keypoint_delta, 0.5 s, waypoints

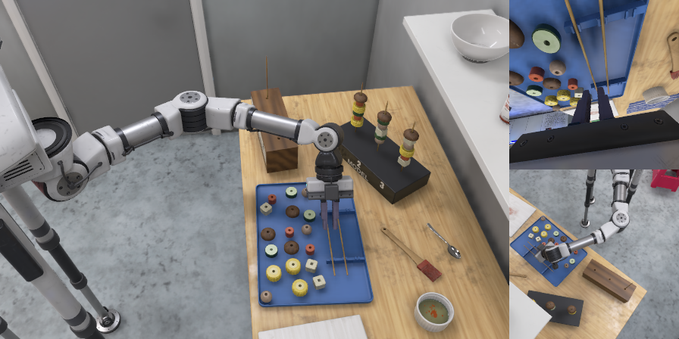R 141 970 678, 1 82 -57, 100 0 2, 14. Base. Camera 1044, -4 74 67, 100 5 0

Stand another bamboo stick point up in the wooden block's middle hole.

R501549500499500500499500499 B500500500
